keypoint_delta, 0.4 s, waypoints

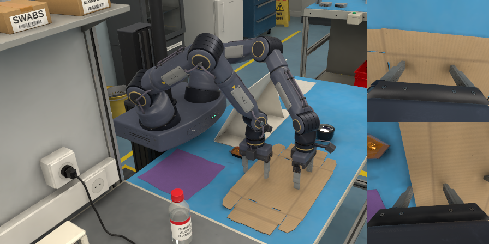R 200 855 1175, 2 100 -2, 80 -3 -60, 74. L 365 865 1140, 2 100 -1, -60 0 -80, 109. Base. Camera 880, -4 47 88, 100 8 0

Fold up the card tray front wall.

R507492494511503494503498499 L493521501497504507503494513
